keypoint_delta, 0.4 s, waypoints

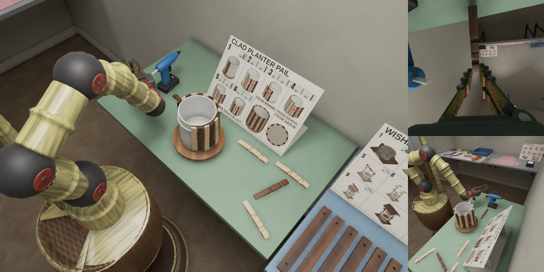R -305 846 920, -45 11 89, -89 -1 -45, 18. Base. Camera 1001, 0 83 55, 100 0 0

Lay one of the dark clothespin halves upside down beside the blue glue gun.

R536512427512600467520600471 B500500500
